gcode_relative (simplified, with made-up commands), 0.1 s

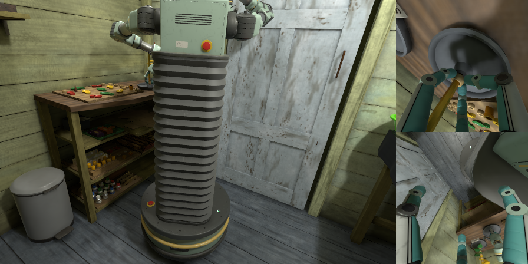R 239 -138 1171, 0 0 -100, 0 100 0, 142, tips 0 -82 147, 71 41 147, -71 41 147. L 513 356 846, 25 39 -89, -48 -75 -46, 20, tips 0 12 133, 18 -10 148, -19 -10 148. Base. Camera -997 -95 1117, 92 5 -39, 8 -100 6

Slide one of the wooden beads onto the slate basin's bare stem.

T2 G91 G1 X0.0 Y0.0 Z0.0 A0.0 B0.0 C0.0 S5.7
